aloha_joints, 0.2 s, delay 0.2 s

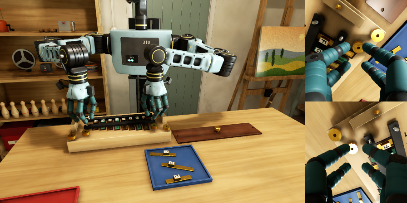R joints 89 34 -85 87 88 -94 -116, 524 -145 119, 0 0 -100, -98 20 -1, 18, tips 19 -17 131, 19 18 131, -19 18 131, -19 -17 131. L joints 79 34 -75 103 -97 100 117, 456 104 116, 0 0 -100, 64 77 0, 18, tips 19 17 131, 19 -17 131, -19 -17 131, -19 17 131. Torso joints 635. Base. Camera 1091 152 442, -91 -8 -40, -9 100 1
[1.381, 0.602, -1.308, 1.798, -1.691, 1.751, 2.037, 0.16, 0.019, 0.017, 0.131, 0.019, -0.017, 0.131, -0.019, -0.017, 0.131, -0.019, 0.017, 0.131, 1.551, 0.600, -1.490, 1.517, 1.543, -1.637, -2.027, 0.16, 0.019, -0.017, 0.131, 0.019, 0.018, 0.131, -0.019, 0.018, 0.131, -0.019, -0.017, 0.131, 0.635, 0.000, 0.000, 0.000]

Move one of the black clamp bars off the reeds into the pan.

[1.409, 0.628, -1.321, 1.900, -1.651, 1.753, 1.047, 0.16, 0.018, 0.017, 0.131, 0.019, -0.017, 0.131, -0.019, -0.017, 0.131, -0.019, 0.017, 0.131, 1.563, 0.707, -1.487, 1.687, 1.574, -1.651, -0.968, 0.16, 0.019, -0.017, 0.132, 0.019, 0.017, 0.131, -0.019, 0.018, 0.131, -0.019, -0.018, 0.131, 0.635, 0.000, 0.000, 0.000]
